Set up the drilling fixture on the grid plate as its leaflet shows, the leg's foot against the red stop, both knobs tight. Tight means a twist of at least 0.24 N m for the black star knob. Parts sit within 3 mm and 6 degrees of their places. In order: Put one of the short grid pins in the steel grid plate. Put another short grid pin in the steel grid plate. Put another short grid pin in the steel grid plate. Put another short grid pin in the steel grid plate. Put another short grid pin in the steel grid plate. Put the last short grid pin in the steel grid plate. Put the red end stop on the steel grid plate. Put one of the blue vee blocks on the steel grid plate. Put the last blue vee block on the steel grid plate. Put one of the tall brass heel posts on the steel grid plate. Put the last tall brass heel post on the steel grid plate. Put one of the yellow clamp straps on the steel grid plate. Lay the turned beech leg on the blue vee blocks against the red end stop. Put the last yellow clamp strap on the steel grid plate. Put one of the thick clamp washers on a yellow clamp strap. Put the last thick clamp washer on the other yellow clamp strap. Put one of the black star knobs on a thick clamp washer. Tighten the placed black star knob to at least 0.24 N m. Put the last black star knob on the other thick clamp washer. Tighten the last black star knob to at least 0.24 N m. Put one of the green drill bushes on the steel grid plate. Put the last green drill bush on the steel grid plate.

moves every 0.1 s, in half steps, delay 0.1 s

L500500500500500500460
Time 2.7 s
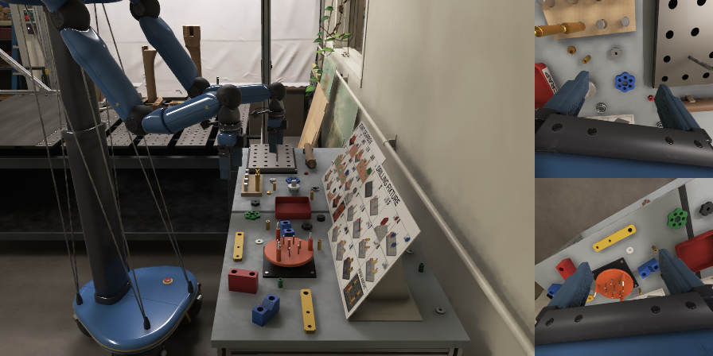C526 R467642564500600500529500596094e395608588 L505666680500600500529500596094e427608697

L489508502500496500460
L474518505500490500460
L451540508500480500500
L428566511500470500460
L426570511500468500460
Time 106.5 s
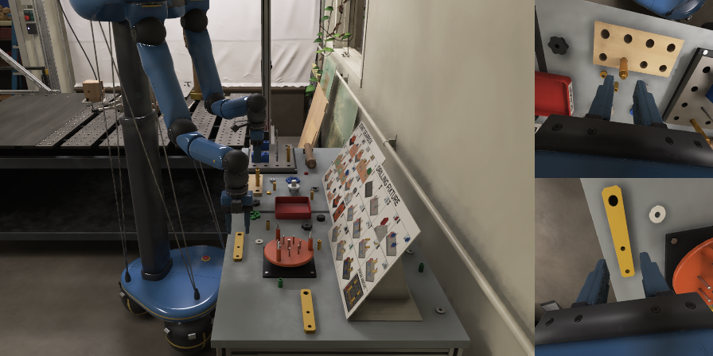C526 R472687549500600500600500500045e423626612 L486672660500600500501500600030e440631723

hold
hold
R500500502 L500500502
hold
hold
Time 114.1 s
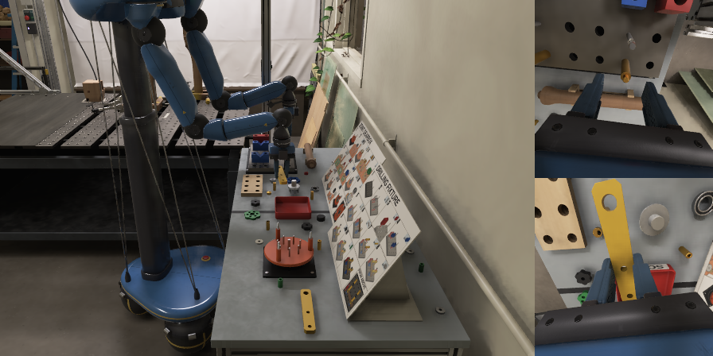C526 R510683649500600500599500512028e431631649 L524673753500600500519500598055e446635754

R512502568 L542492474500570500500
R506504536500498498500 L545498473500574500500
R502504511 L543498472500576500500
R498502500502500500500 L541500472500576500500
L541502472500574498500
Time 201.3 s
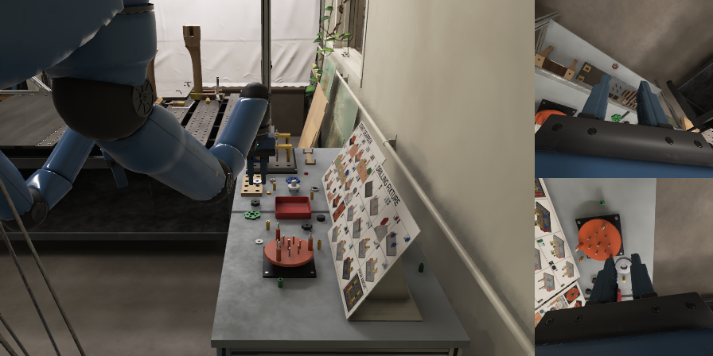C526 R487632522501600500400501494022e464596450 L390639542507598518456487589040e360620467

B514516491
B516518491
B518519490
B519520489
B520522488
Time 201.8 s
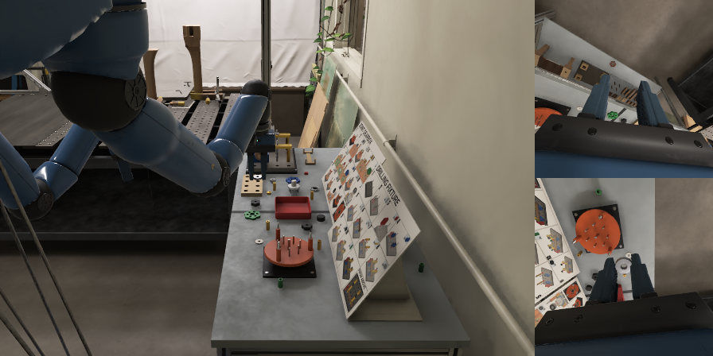C526 R488632531501600500400501498022e461596460 L391639554508598518460487591040e358620481

B521524487
B522525487
B523526486
B525527485
B526529485
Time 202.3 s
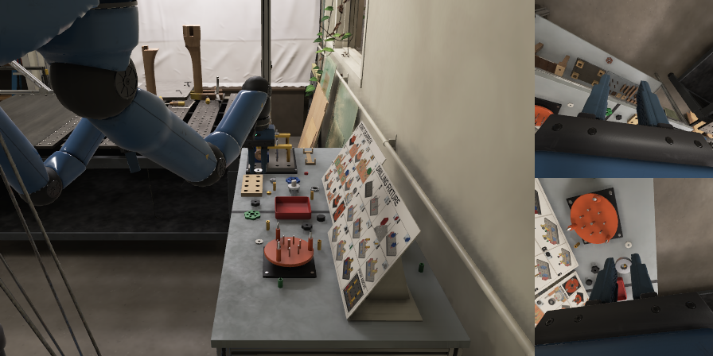C526 R488632543501600500400501503022e458596474 L392639571509598518464487593040e356620500

B527530484
B528531483
B529531483
B530532483
B530533482
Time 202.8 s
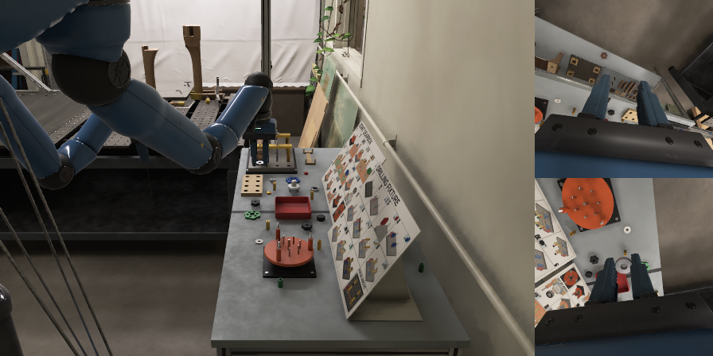C526 R490632558501600500400501509022e455596491 L396639592510598517470487595040e355620524

B531534482
B532535481
B533536481
B533536481
B533536480
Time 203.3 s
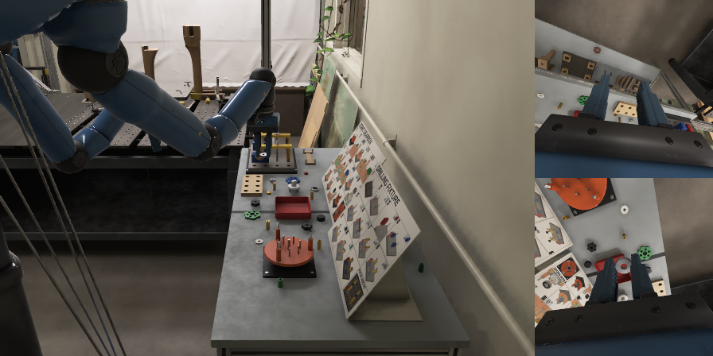C526 R492632574501600500401501517022e453596511 L401639615511598516477487596040e356620551

B534537480
B534538480
B534537480
B535537480
B535538480
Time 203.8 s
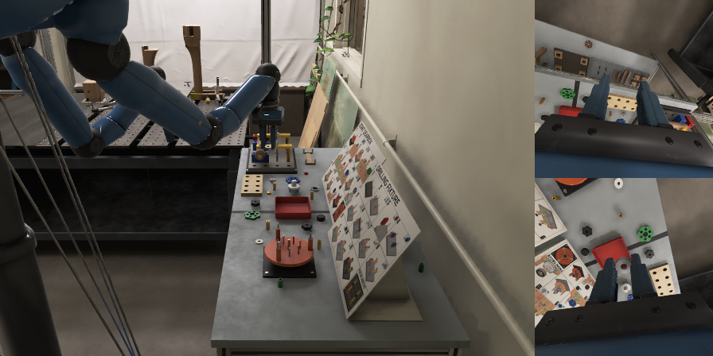C526 R496632590501600500403501524022e452596527 L408639637512598515484487598040e358620573

B535538479
B534537479
B534538480
B534538480
B534537480
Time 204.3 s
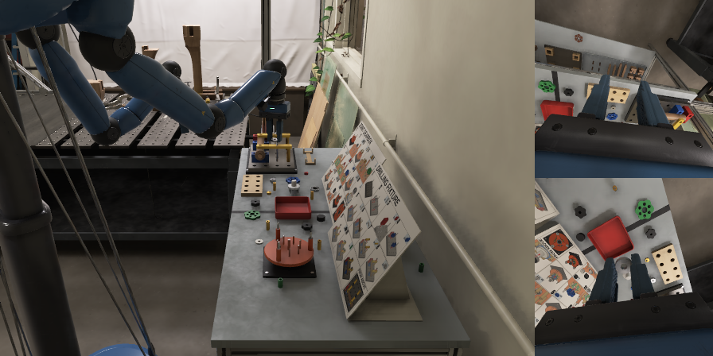C526 R503632610501600500405501532022e454596553 L419639664513598514493487599040e364620608

B534536481
B533536481
B533536480
B532535481
B532534482
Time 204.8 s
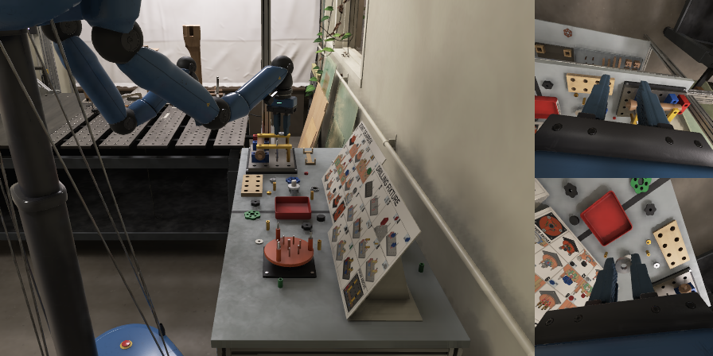C526 R510632626501600500408501539022e456596573 L431639687515598513501487599040e371620635

B531533482
B530533482
B529532483
B528531483
B527530484
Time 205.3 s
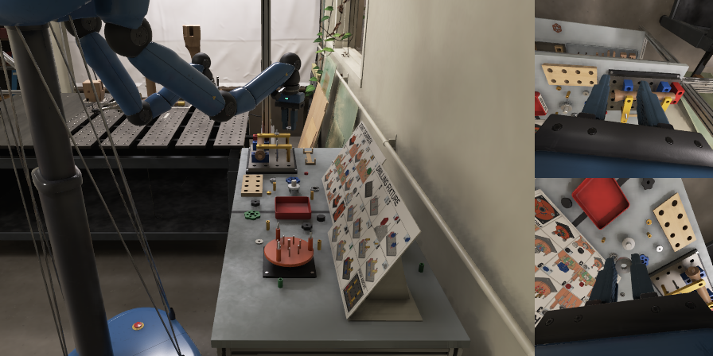C526 R517632640501600500411501545022e460596591 L443639707515598512507487599040e379620658

B526529485
B525528485
B524526485
B523525486
B522524488
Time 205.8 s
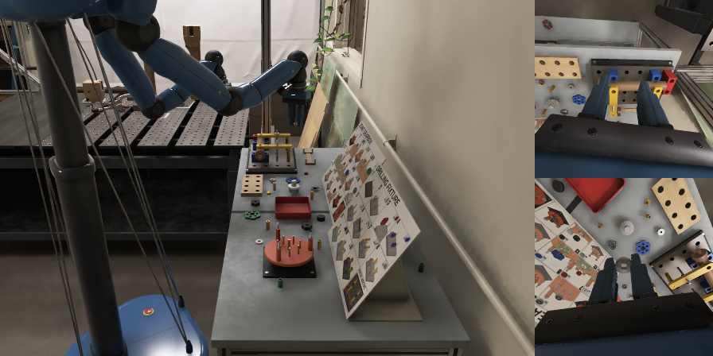C526 R524632652501600500414501551022e464596605 L454639723516598511513487598040e387620677

B520523488
B519521488
B518520490
B517518491
B515516491
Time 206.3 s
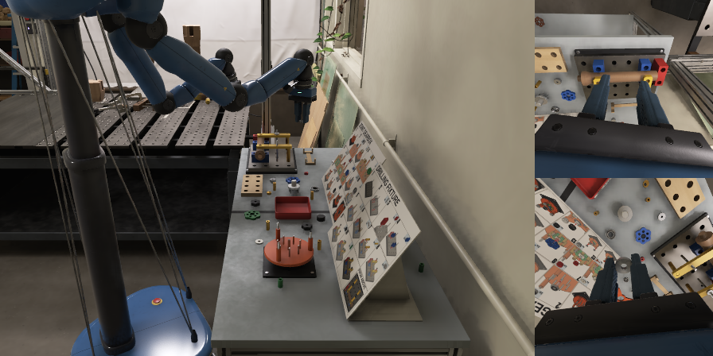C526 R530632661501600500416501554022e468596617 L462639735517598510518487598040e394620692

B513515492
B512514493
B511512493
B509510494
B507508496
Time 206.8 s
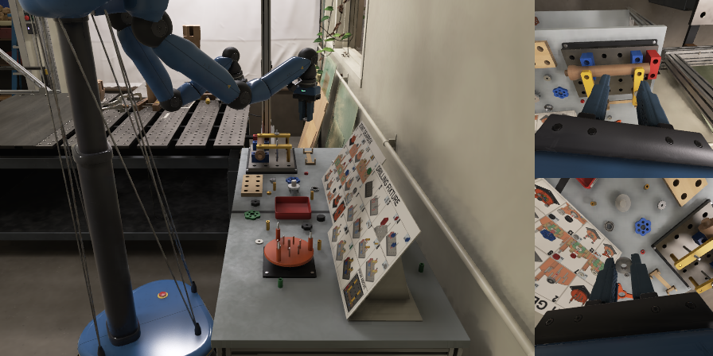C526 R534632666501600500418501557022e470596623 L469639742517598510520487597040e399620700

B506507497
B505505497
B503503498
hold
hold
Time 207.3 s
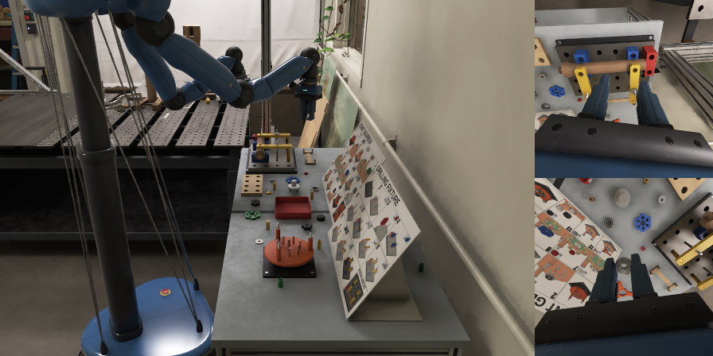C526 R535632668500600500418501558022e471596626 L471639744517598510521487597040e400620703

hold
R498504498 L498504498
R500514500e500516500 L500514500e500516500
R500528502e500530500 L500528502e502532500
R500540502e500540500 L500540502e500540500
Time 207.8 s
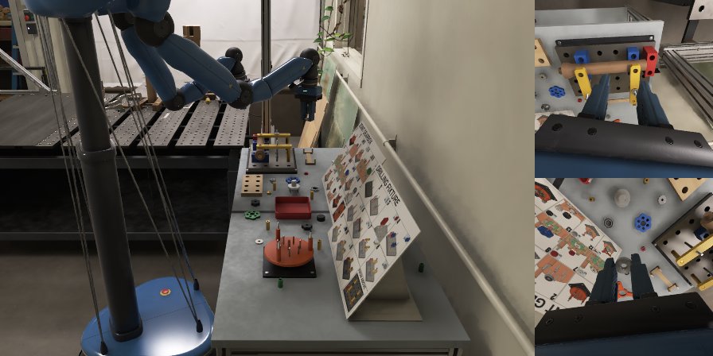C526 R535634668501600500418501558022e471599625 L471642744517598510521487597040e400623703

R500548500e498542500 L502550500e497542497
R500548498e498542498 L500548498e497542497
R500540498e500540500 L498540498e500540500
R498540500e500540500 L498540500e500540500
R498540500e500540500 L498540500e500540500
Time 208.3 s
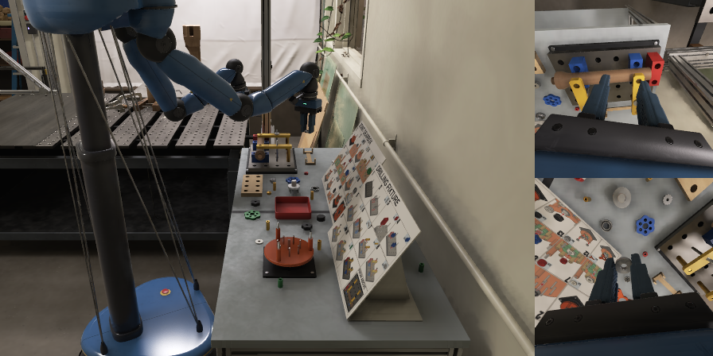C526 R535647668500600500418501558022e471611625 L471654744517598510521487597040e399635703

R500538500e500540500 L500538500e500540500
R500536500e500540500 L500536500e502540500
R500538500e500540500 L500538500e502540500
R500540500e500540500 L500540500e500540500
R500540500e500540500 L500540500e500540500
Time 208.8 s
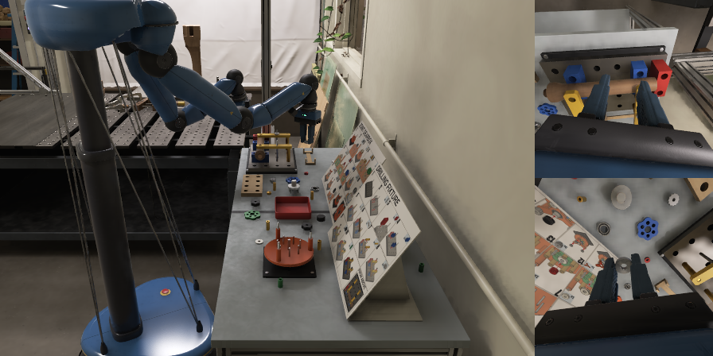C526 R535657668501600500418501558022e471620625 L471664744517598510521487597040e400644703

R498534500e500540500 L498536500e502540500
R498526500e502538502 L498526500e505538503
R500514500e502522500 L500512500e503522503
hold
hold
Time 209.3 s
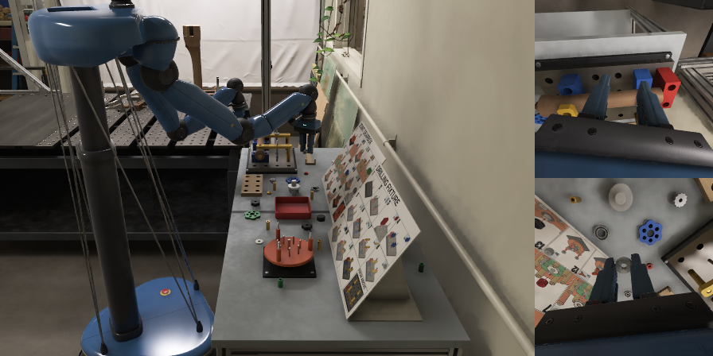C526 R535666668501600500418501558022e471630626 L471673744517598510521487597040e400653703

hold
hold
R498500502 L498500498
R493496513500508500500 L488496487503500497500
R484492527500516500500 L476492470504500493500
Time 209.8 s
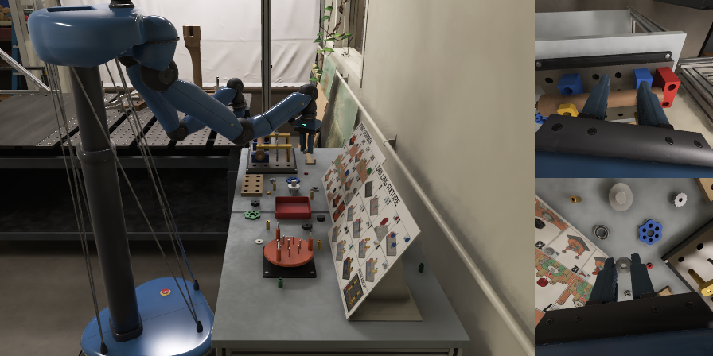C526 R535666668500600500419501558022e471629626 L471672744517598510521486597040e399654702

R468486552500528500500 L455490445505500489500
R455484574500542500500 L437488425505500485500
R446484589500550500500 L425492414503500488500
R445488594502554500500 L421498409500500492500
R446496599502554500500 L423508410497502497500
